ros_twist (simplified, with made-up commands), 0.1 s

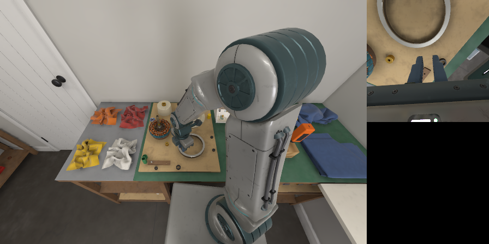R 334 199 112, 0 0 -100, -74 -68 0, 17. Base. Camera 0 158 717, 64 7 -77, 10 -99 0

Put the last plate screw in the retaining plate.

twist: {linear: {x: -0.063, y: 0.192, z: -0.006}, angular: {x: 0.00, y: 0.00, z: 0.00}}
gripper: {position: 0.017}
cmd_vel: {linear: {x: 0.000, y: 0.000}, angular: {z: 0.00}}
